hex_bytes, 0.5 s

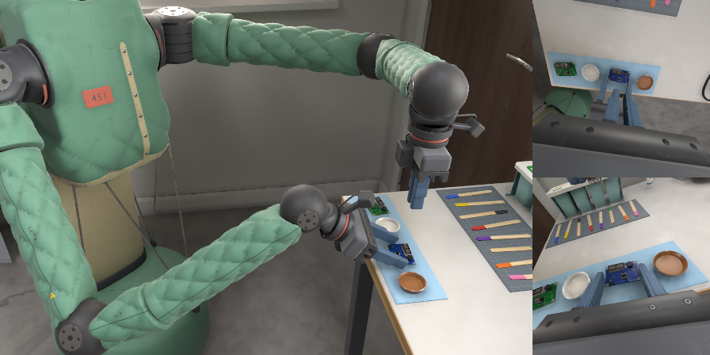R 246 641 720, 87 50 3, 3 0 -100, 59. L 263 517 714, 0 100 0, 3 0 -100, 9. Camera 658, 0 55 84, 100 0 0

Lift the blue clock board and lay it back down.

9D27F96AC8017EA8018DF7E7801813800800800FFF
